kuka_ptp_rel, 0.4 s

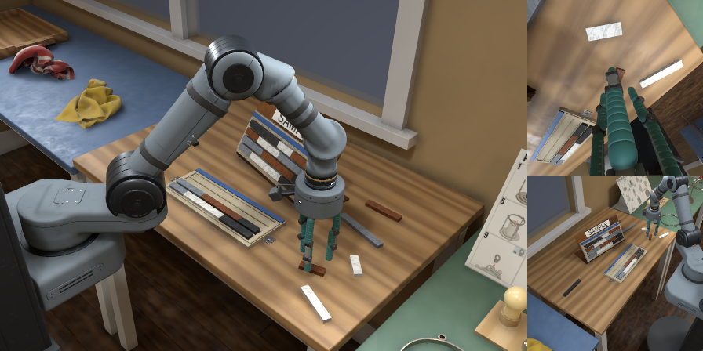R joints 44 -12 33 108 -12 45 -34, 471 -306 43, -1 0 -100, -18 -98 1, 54. Torso joints 741. Base. Camera -255 -853 875, 59 57 -57, 70 -71 1

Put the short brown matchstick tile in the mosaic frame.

PTP_REL {A1 -0.19, A2 0.03, A3 2.52, A4 0.57, A5 0.95, A6 -3.67, A7 0.76}
